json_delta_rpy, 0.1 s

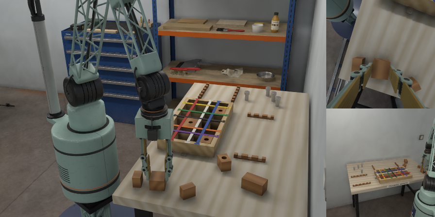R -51 -553 897, 0 0 -100, 60 -80 0, 54. Base. Camera -787 -1360 1682, 62 65 -44, 71 -71 -4

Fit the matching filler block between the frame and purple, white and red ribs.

{"arm": {"position": {"x": 0.0, "y": 0.0, "z": 8.6}, "grip": 0.25}}
